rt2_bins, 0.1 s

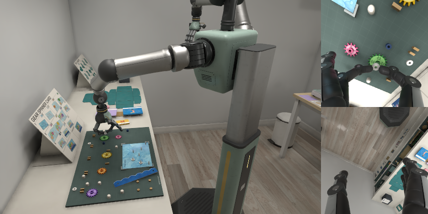R 556 -404 488, 0 0 -100, 0 100 0, 126, tips 0 -75 145, 23 74 147, 0 74 147, -23 74 147. L 501 451 47, 0 -4 -100, 19 98 -4, 11, tips 0 18 129, 23 -91 138, 0 -11 130, -23 -94 136. Base. Camera -521 987 744, 65 -63 -42, -69 -72 1

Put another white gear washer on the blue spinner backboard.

0 128 128 128 128 128 128 0 128 128 128 128 128 128 128 128 128 128 128 128 109 125 128 129 129 123 255 128 128 128 128 128 128 128 128 128 128 129 129 128 128 128
